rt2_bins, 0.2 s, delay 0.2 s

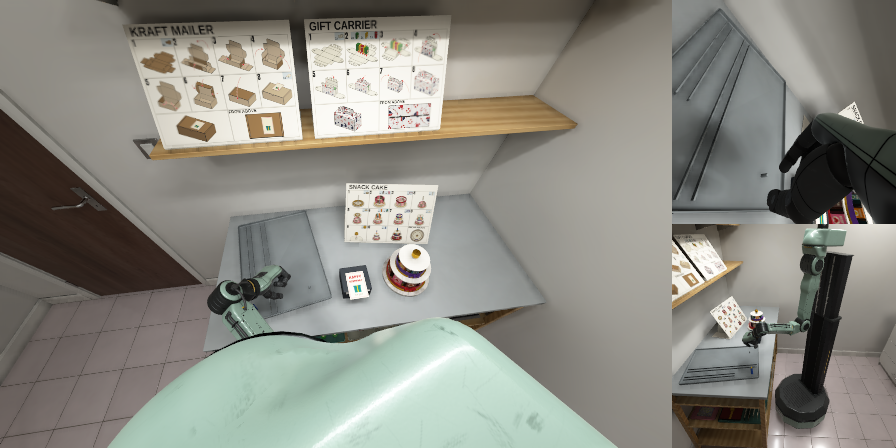R 464 -125 948, -31 -25 -92, 61 -79 1, 15, tips 20 32 148, 20 80 150, 8 52 90, -13 49 80. Base. Head -43 52. Camera 85 -51 1761, 45 -42 -79, -68 -73 0

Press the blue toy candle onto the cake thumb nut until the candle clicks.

0 144 156 119 123 131 156 223 128 128 128 128 128 128 128 128 128 128 128 128 128 128 128 128 128
